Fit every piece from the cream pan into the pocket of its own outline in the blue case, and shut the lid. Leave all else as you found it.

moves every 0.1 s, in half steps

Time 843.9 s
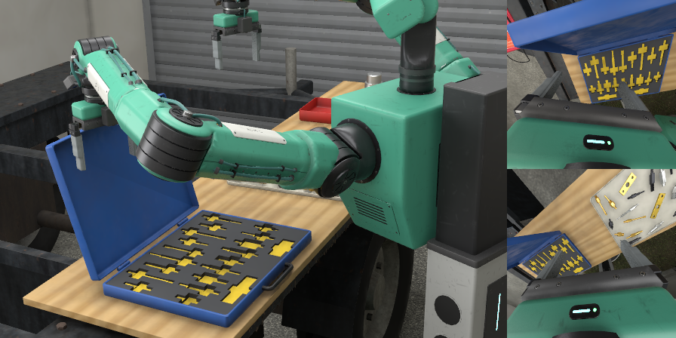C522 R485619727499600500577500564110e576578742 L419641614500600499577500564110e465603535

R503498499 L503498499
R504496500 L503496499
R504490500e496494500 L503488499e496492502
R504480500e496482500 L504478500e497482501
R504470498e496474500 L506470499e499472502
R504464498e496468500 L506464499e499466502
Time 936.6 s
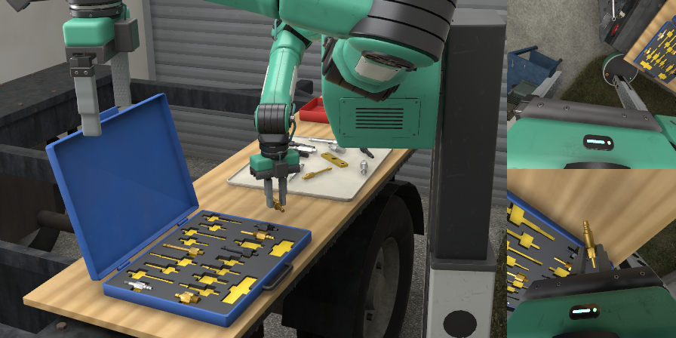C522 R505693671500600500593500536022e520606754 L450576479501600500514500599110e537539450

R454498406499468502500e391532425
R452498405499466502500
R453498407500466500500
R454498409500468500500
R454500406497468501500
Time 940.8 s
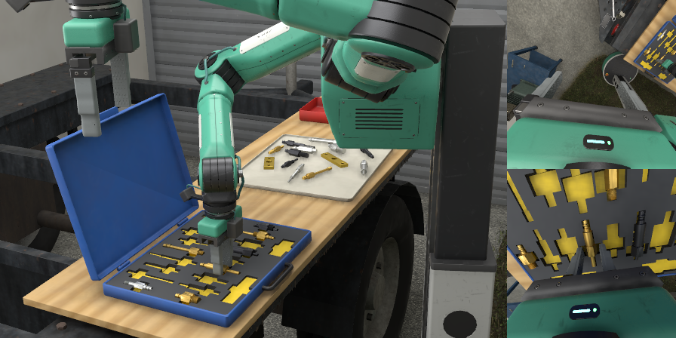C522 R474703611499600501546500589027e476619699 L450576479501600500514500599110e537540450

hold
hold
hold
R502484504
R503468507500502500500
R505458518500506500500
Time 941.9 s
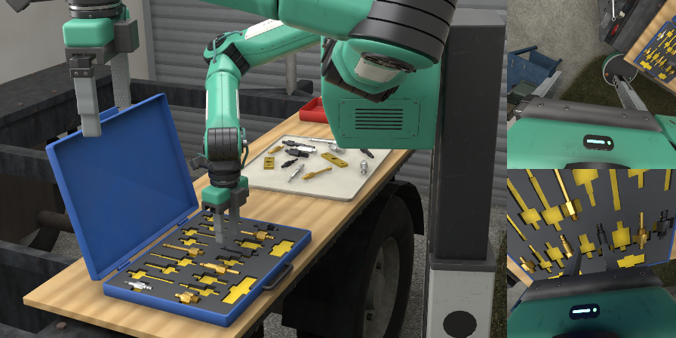C522 R477692630499600501559500581040e482611719 L450576479501600500514500599110e537540450

R520500606500520500500
R519500603501520498500
R520500606501520498500
R519498603500518500500
R520498606500520500500
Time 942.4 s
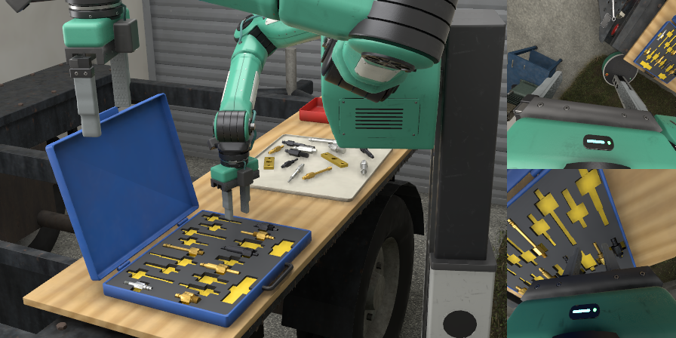C522 R482692659500600500573500569040e501604744 L450576479501600500514500599110e537540450

R522500607500520500500
R520500606500520500500e586462558
R520498606500520500500e586458551
R519498603500520500500
R520500606500520500500
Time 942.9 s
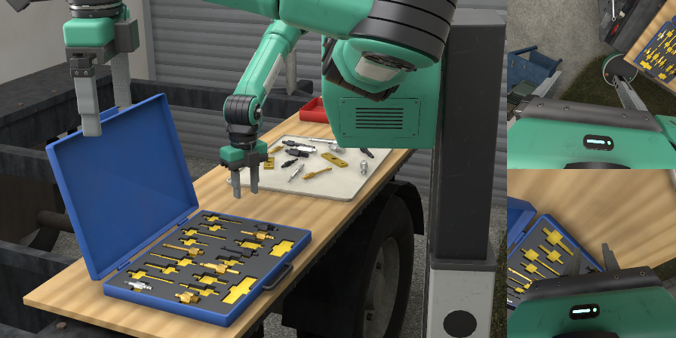C522 R487692685500600500584500555040e527593760 L451576479501600500514500599110e537540450

R518500605503520499500
R520498606503520499500
R519498603500518500500
R520500606500520500500
R519500603500520500500
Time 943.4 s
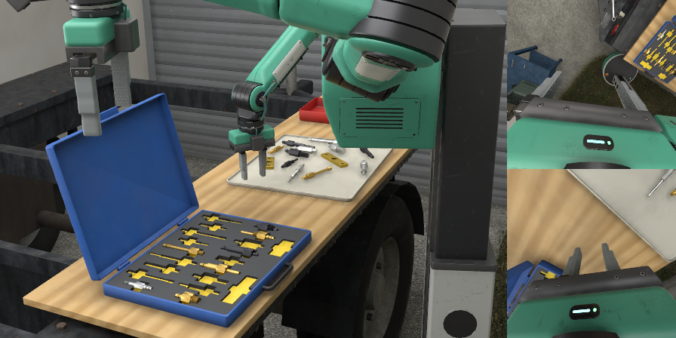C522 R492692715500600500592500538040e551585767 L451576479501600500514500599110e537540450

R519498603500520500500
R519498603500520500500
R518498605500520500500
R519500603502520501500
R520500601502520501500
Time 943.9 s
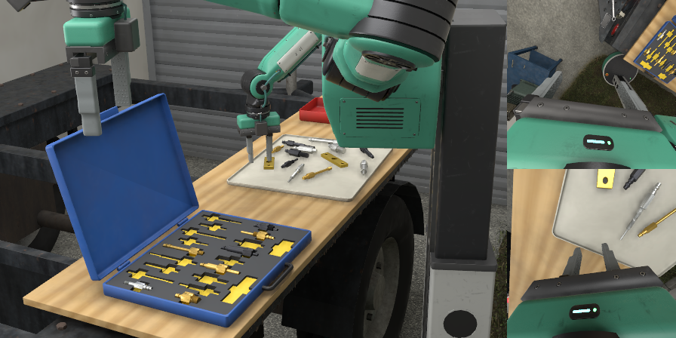C522 R497692746500600500598500518040e567579767 L451576479501600500514500599110e537540450

R518498602500520500500
R518498597500518500500
R518500590501516498500
R515502576501514498500
R511508560502512501500
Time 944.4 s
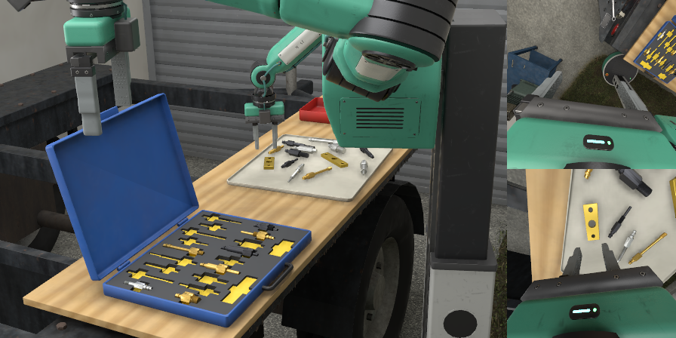C522 R501692772501600500600499501040e572577767 L451575479501600500514500599110e537540450

R510512547502510501500
R508516529500508500500
R504516512
R502510504502502501500
hold
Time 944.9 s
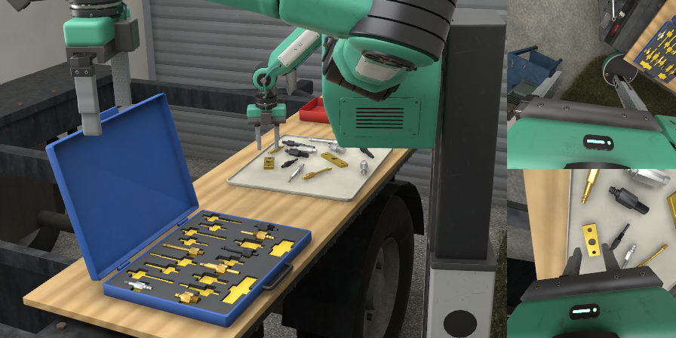C522 R502696780500600500600500495040e570578767 L451576479501600500514500599110e537540450

hold
R501498498500500500500
hold
hold
hold
hold
R503498499
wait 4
R501498498
hold
R501498498
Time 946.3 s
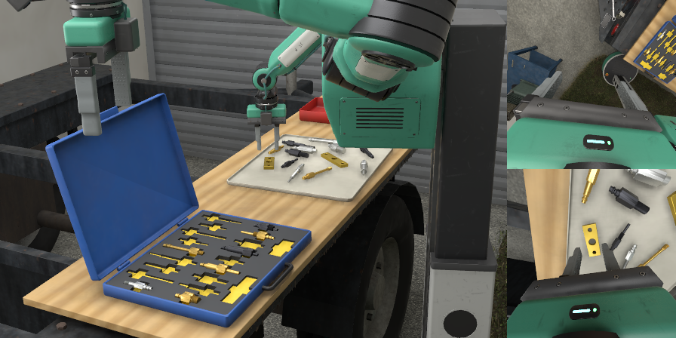C522 R502696779500600500600500495040e570578767 L451575479501600500514500599110e537540450

hold
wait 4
R502516497
R505534496
R505540496
R504536498500498500500
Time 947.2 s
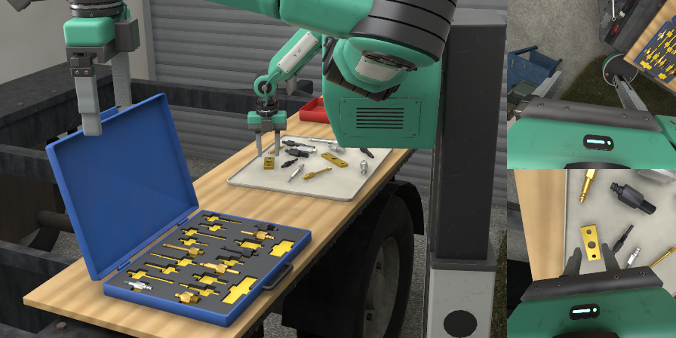C522 R503702779500600500600500495040e566580767 L451576479501600500514500599110e537540450

R503526499
R503518499
R503508499
hold
hold
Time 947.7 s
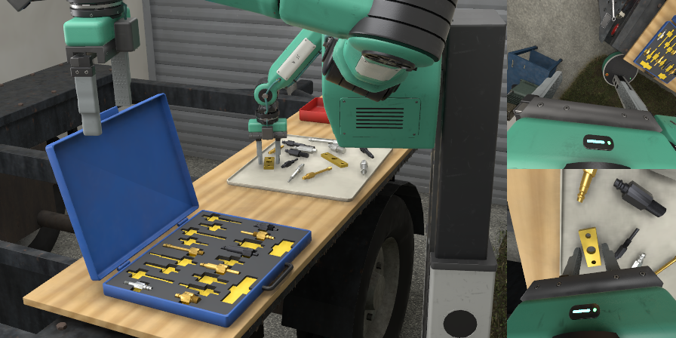C522 R503707779500600500600500495040e563582767 L451575479501600500514500599110e537540450

R500498500500500500460
hold
hold
R503498499
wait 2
R501484498
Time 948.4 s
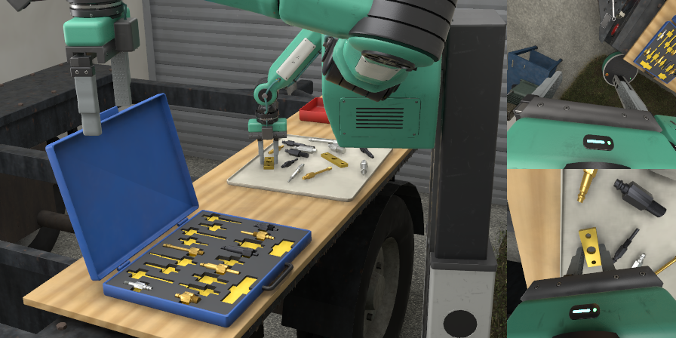C522 R503707779500600500600500495030e563582767 L451576479501600500514500599110e537540450

R501466498
R501450491500502500500
R504442476500504500500
R505450448500506500500
R504466419500508500500
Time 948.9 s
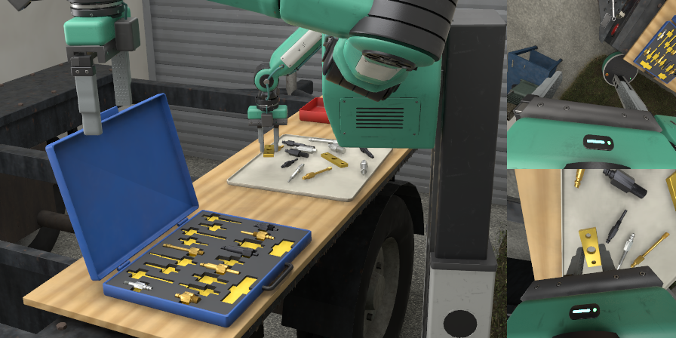C522 R503694770500600500600500492030e571577767 L451575479501600500514500599110e537540450

R502482401500508500500
R502492397500508500500
R505498393500510500500
R506500395498510499500
R505498393498508499500
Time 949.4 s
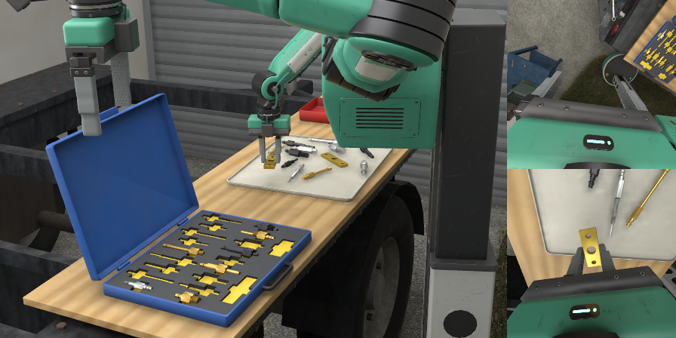C522 R504693745501600501599500484030e571578767 L450576479501600500514500599110e537540450

R503498392499508502500
R505498393499510502500
R505498393500510500500e451524502
R506498395500508500500
R503496395500508500500
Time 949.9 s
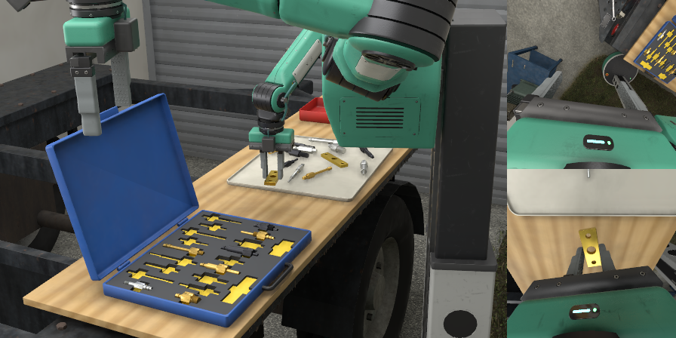C522 R505693712500600501597500475030e559584767 L450576479501600500514500599110e537539450

R506498392498510499500
R505498393498510499500
R505498396500508500500e419550481
R505498396500508500500e413556472
R505498393499510502500e413562465
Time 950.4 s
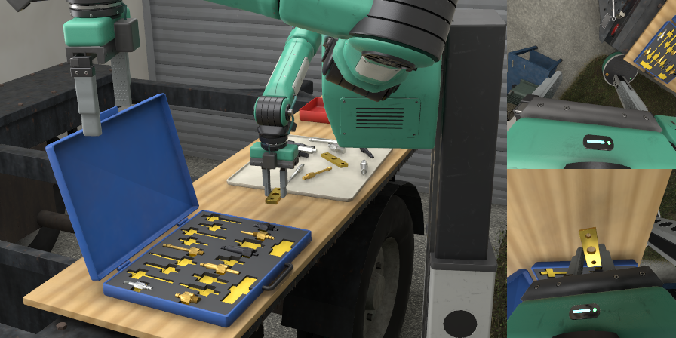C522 R505693683500600500594500467030e538598762 L451576479501600500514500599110e537540450

R505498396497510501500e415564455
R505498396498508499500
R505498396500508500500
R504496398500508500500
R505498401500508500500
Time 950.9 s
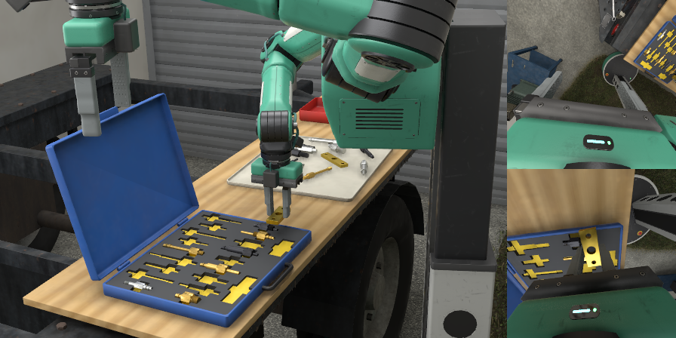C522 R506693656501600500591500460030e515618746 L450576479501600500514500599110e537540450

R505500411499508502500e440556423
R506504425499506502500
R505510441500504500500
R504518457498504499500
R502520475
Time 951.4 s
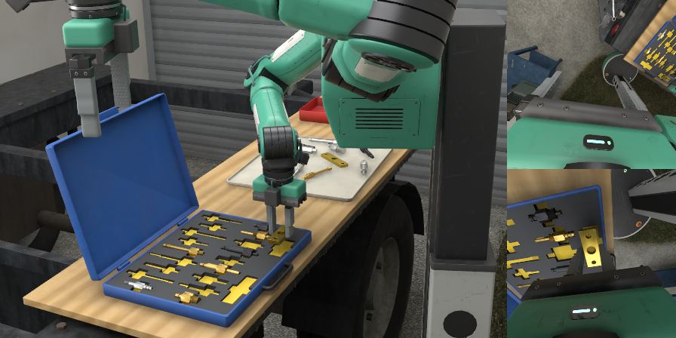C522 R507696636501600500589499454030e504631729 L450576479501600500514500599110e537540450

R502518489
R504510498
hold
hold
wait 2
R502498504
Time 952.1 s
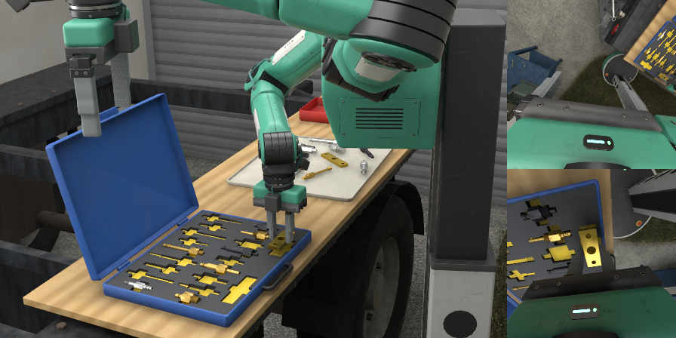C522 R507698635501600499589499454030e504633727 L450576479501600500514500599110e537540450

hold
hold
R502498501502500501500
hold
hold
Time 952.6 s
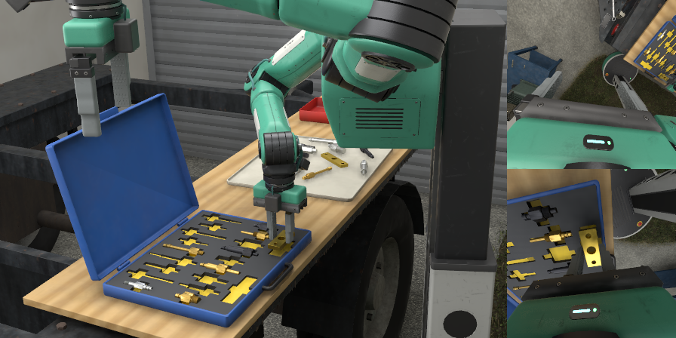C522 R507698635500600500589500454030e504633727 L450576479501600500514500599110e537540450

hold
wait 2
R503508502496500502500
R503516502495500504500
R502512501
R502506501
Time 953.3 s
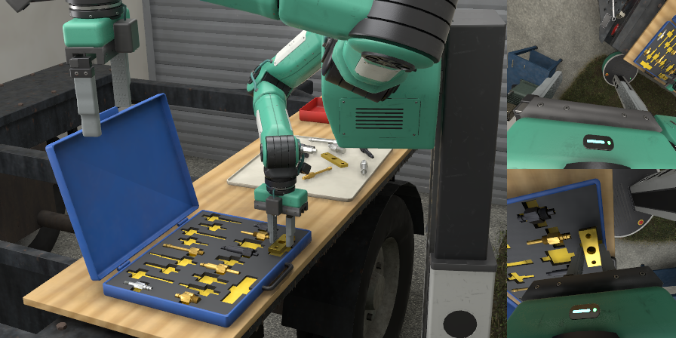C522 R507701635499600498589500454030e506633728 L451576479501600500514500599110e537540450

R502504501
R502504501
R502502501
R502502501
hold
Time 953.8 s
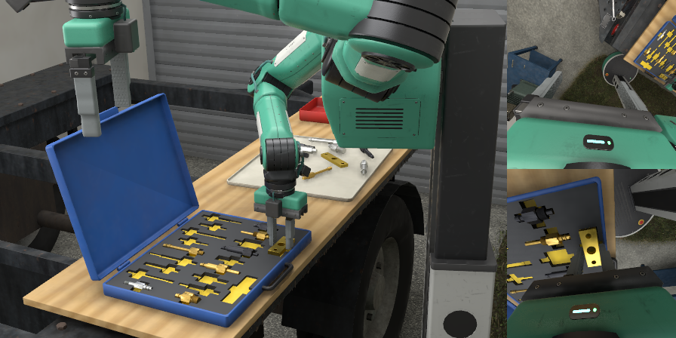C522 R507702635499600498589500454030e506634728 L450576479501600500514500599110e537540450

hold
hold
R502500501500502500510
R502500501500502500504
hold
hold
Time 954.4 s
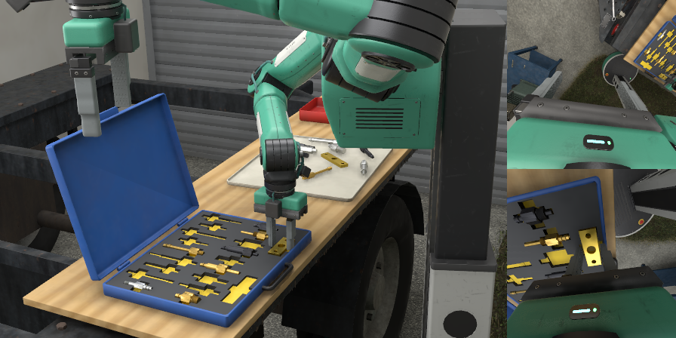C522 R507702635499600498588500453034e506634728 L451576479501600500514500599110e537540450

hold
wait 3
R502484504
R502468508500498500492
R505456522
R508454543
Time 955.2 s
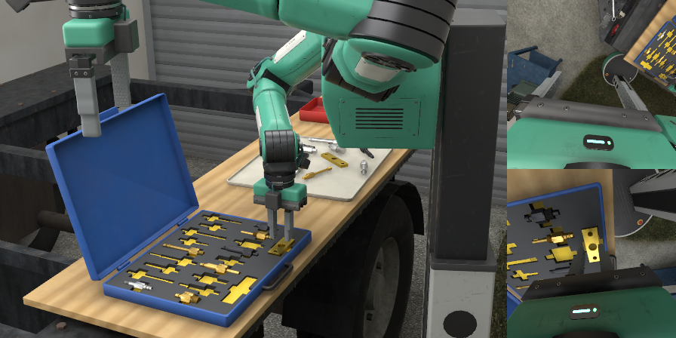C522 R507698636499600498589500454026e506631730 L450576479501600500514500599110e537540450

R508468572502498501500e528448563
R509486596e551434580
R510496609501498498500
R512498610501498498500
R514500611501498498500
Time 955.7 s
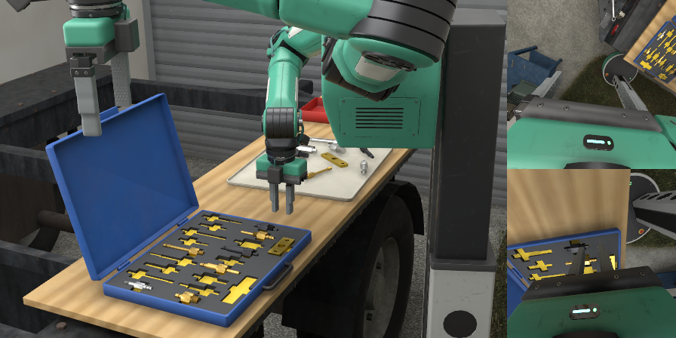C522 R509692662499600499590500456026e522614751 L451576479501600500514500599110e537540450

R515500610
R515500610503498499500
R518500609503496499500
R519500607
R519500610500498500500
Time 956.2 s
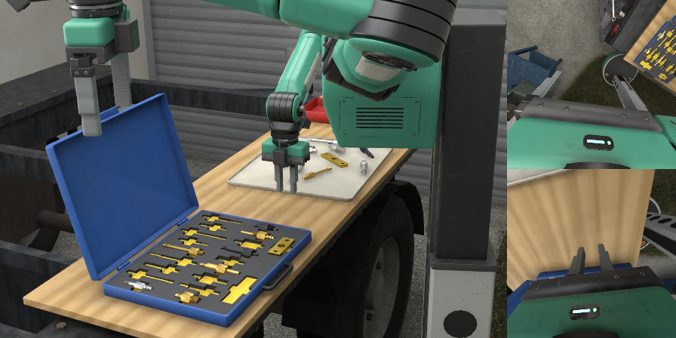C522 R513692693500600500591500458026e550593765 L451576479501600500514500599110e537540450

R519500610503498499500
R520498608503498499500
R520500608
R520500608500498500500
R522500607501496498500
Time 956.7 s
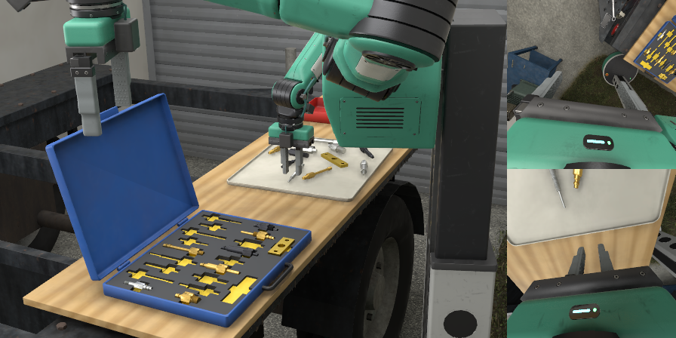C522 R518692723501600501592500460026e573577767 L451576479501600500514500599110e537540450

R520500608503496499500e552466493
R519500607e546476492
R519498603503498499500e539478492
R519500593e526486493
R518504583501498498500
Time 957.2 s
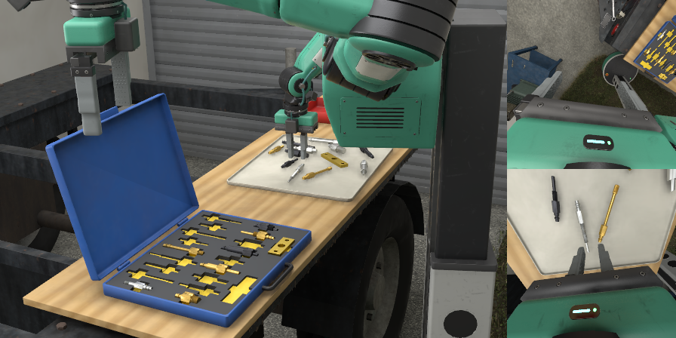C522 R523692752501600503592500462026e584570764 L451576479501600500514500599110e537540450

R512508567
R510514551502498501500
R507520530
R506518513
R502510504
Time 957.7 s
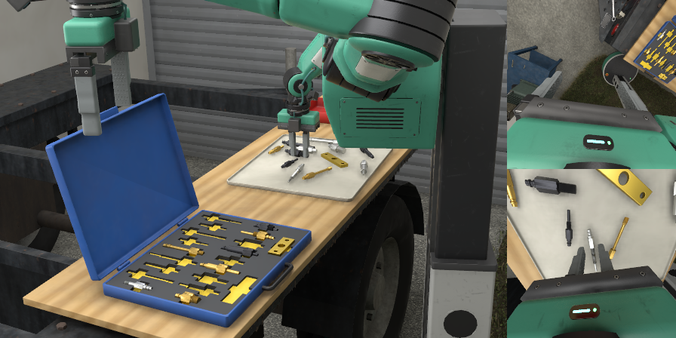C522 R525696764501600503593500463026e583570765 L451576479501600500514500599110e537540450

R503502499
hold
hold
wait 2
R501498498
R499498497
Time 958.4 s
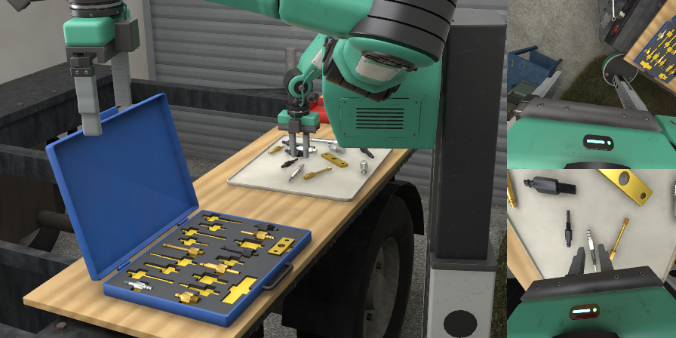C522 R525697764501600503593500463026e583570765 L451576479501600500514500599110e537540450

hold
R501500498
hold
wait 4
R503514499500502500500
R503532499
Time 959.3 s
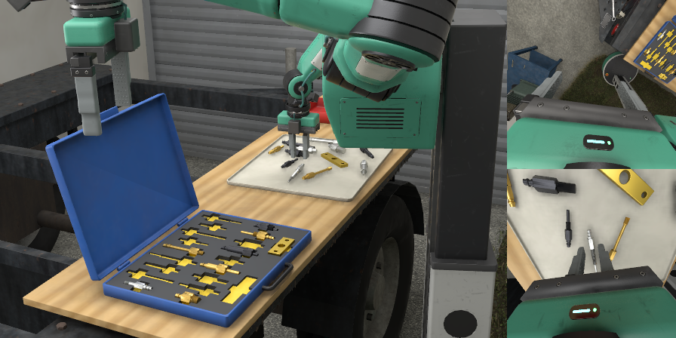C522 R525698764501600503593500463026e582571765 L451576479501600500514500599110e537540450

R500538500500502500500
R500534500
R503524499
R503514499
R503508499
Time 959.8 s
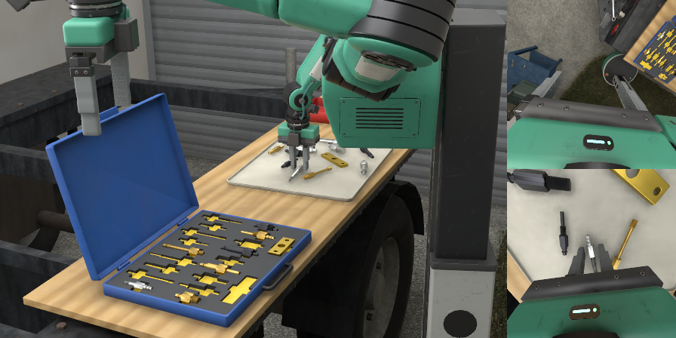C522 R525707764501600503592500462026e576575766 L450576479501600500514500599110e537540450

hold
hold
R500498500500500500474
hold
hold
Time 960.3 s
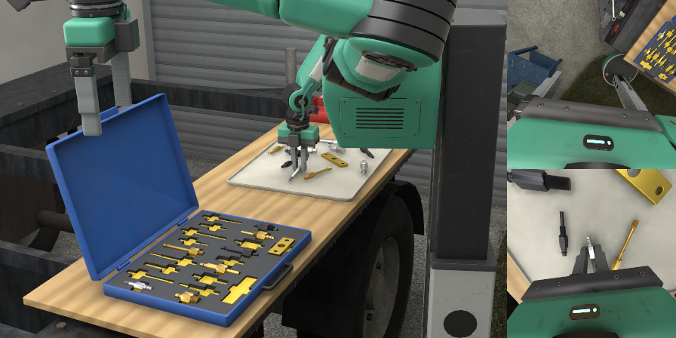C522 R525707764501600503592500462015e576575766 L451576479501600500514500599110e537540450

hold
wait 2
R503484499
R501466498500502500500
R498450492500508500500
R494440480500516500500
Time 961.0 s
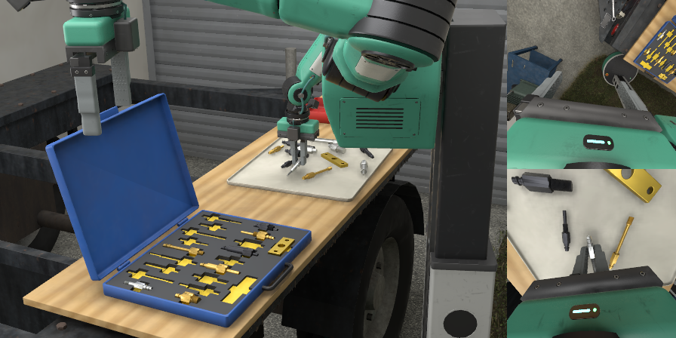C522 R524701763502600503591500459015e580572765 L451575479501600500514500599110e537540450

R477448454500522500500
R464466427500526500500
R455484411500530500500
R451494406500532500500
R453498403499532502500
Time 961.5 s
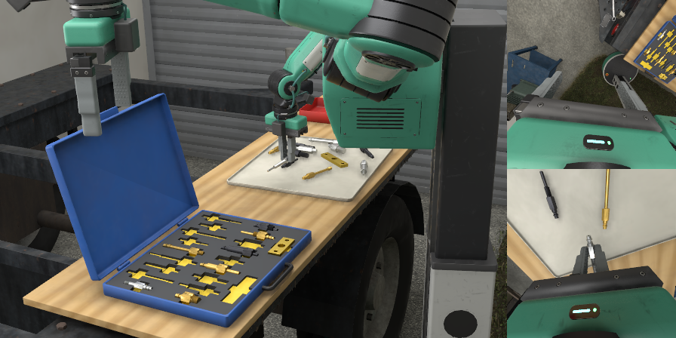C522 R514693744503600503578500437015e576574766 L450576479501600500514500599110e537540450

R456500405499530502500
R455500404497530501500
R453498403497532501500e422540502
R453498403500532500500
R450498404502532501500
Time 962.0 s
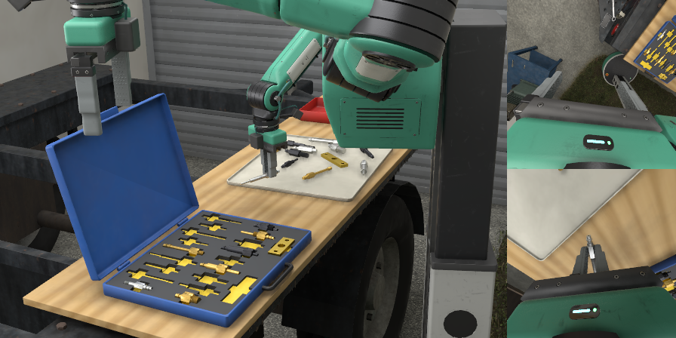C522 R501693717502600501556500417015e557585767 L451575479501600500514500599110e537540450

R453500403499532502500
R453498403499532502500
R454498406499532502500
R454498406499530502500e407546466
R455498404499530502500e405542460
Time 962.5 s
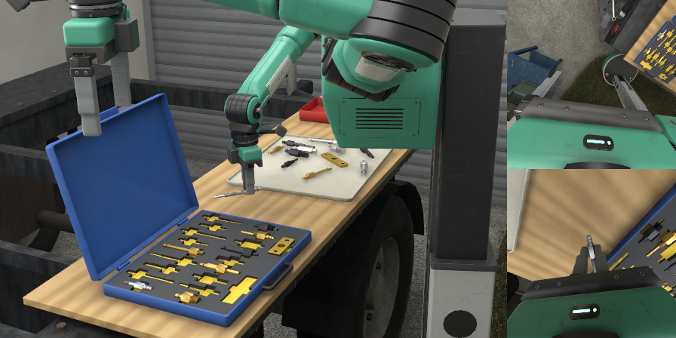C522 R489693693502600500531500405015e532599761 L451576479501600500514500599110e537540450

R452498405500532500500
R452498405500532500500
R454498406501532503500
R454498406501532503500
R454498406499530502500e424540430
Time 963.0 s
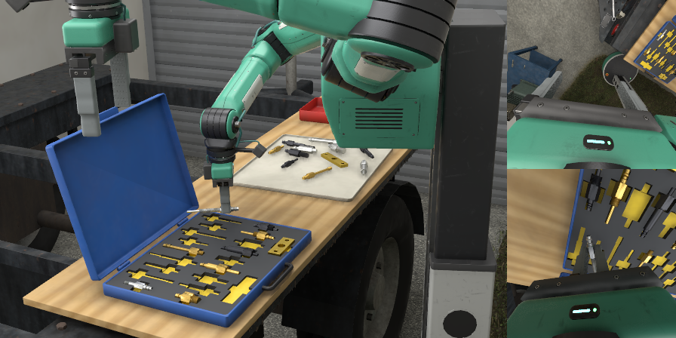C522 R474693663501600500498500400015e509612745 L450576479501600500514500599110e537540450

R453498407499530502500e428534427
R451498406499532502500e432534421
R456500410499530502500
R458498411501530503500
R461500420501526503500
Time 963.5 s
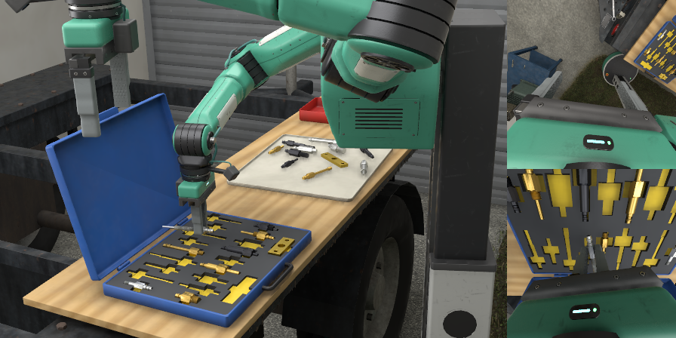C522 R460693637501600500469500405015e491622723 L450576479501600500514500599110e537540450

R466502431499522502500
R474510445500520500500
R481518459500516500500
R490522479
R497520493
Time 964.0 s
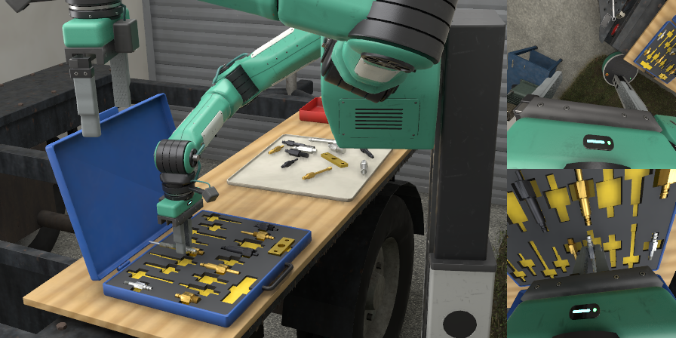C522 R453696623501600500454500411015e486628709 L450576479501600500514500599110e537540450

R500510500
hold
R502498501
hold
hold
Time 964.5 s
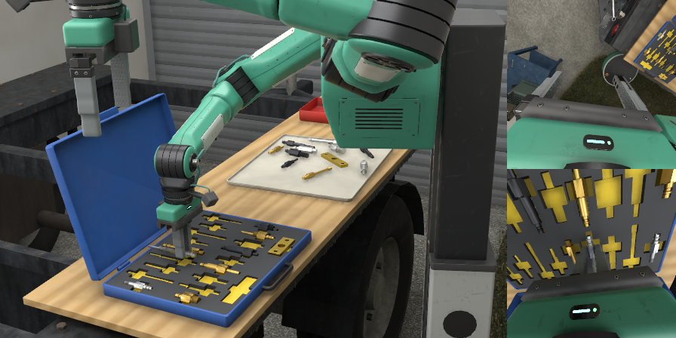C522 R453699623500600500454500411015e486628708 L450576479501600500514500599110e537540450

hold
R503498502
R505498503
hold
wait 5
R502506501501500503500
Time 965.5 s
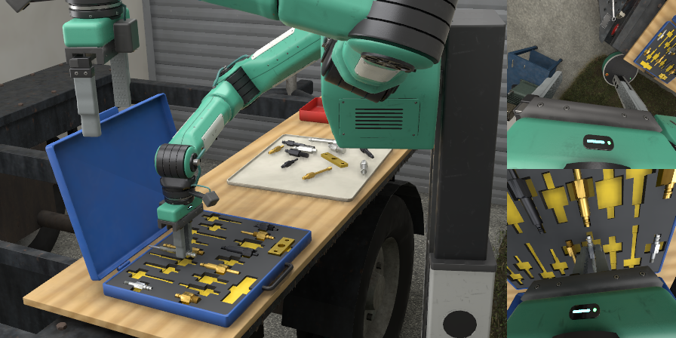C522 R453699623500600500454500411015e486628709 L450576479501600500514500599110e537540450

R502512501501500506500
R502512501
R502506501
R503504502
R503504502
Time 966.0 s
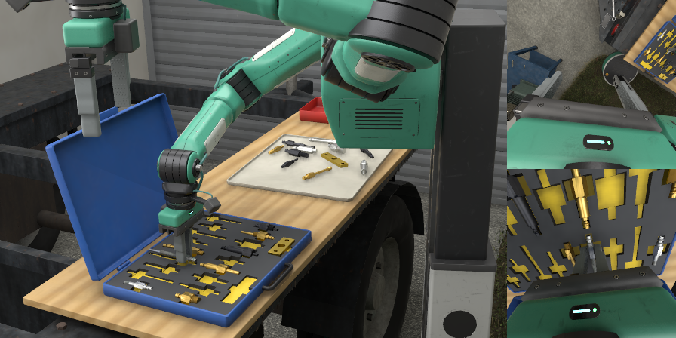C522 R453702623498600500454499411015e487629708 L450576479501600500514500599110e537540450

hold
R502502501
hold
hold
hold
R503498502500500500510
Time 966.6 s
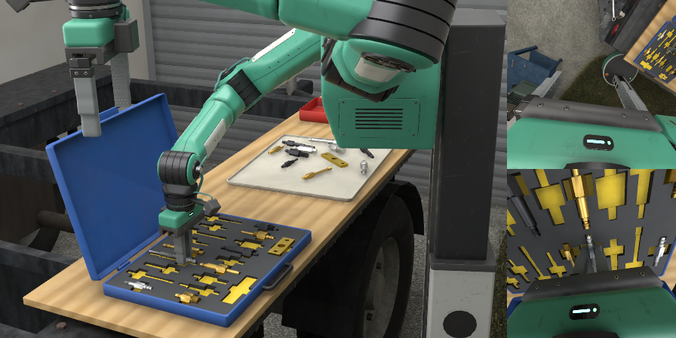C522 R453702623498600500454499411015e487630708 L450576479501600500514500599110e537540450

R503498502500500500505
hold
hold
hold
hold
R502484504
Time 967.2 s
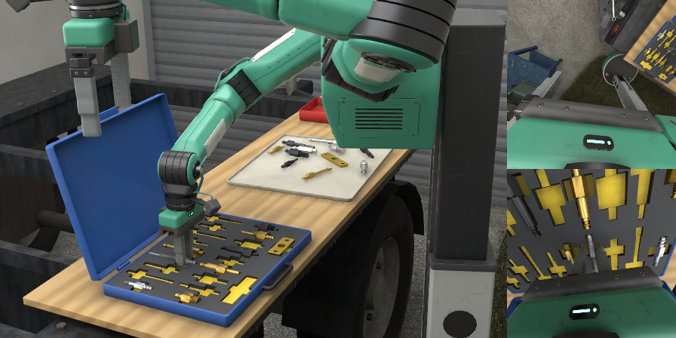C522 R453702623498600500454500411020e487630708 L450576479501600500514500599110e537540450

R503468507500500500511
R509456520500502500500e495476523
R517452537
R528464563500502500500
R536484585500504500500
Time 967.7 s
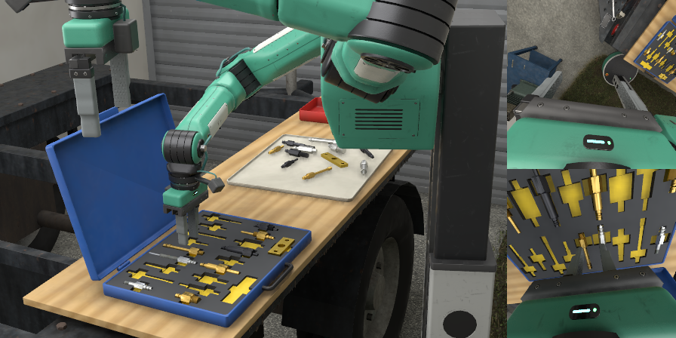C522 R456692631498600501453500412031e489624717 L450576479501600500514500599110e537540450

R540494597
R541498598498502499500
R543500599499504497500
R543500599501504498500e567466577
R543498599e569460571
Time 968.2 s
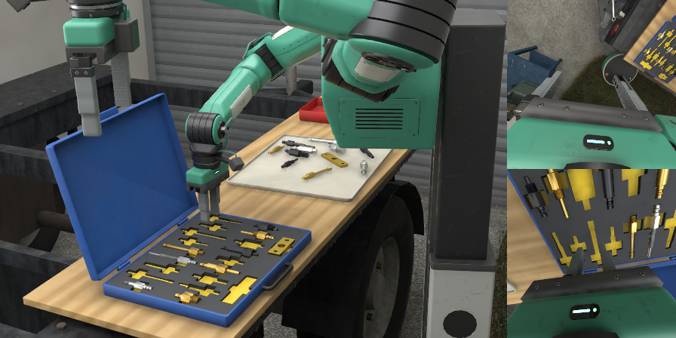C522 R467692658499600500450500413031e506618740 L451576479501600500514500599110e537540450

R544498602500504500500e577460569
R544500602e582458565
R544500602500504500500
R541500598
R541500598500502500500
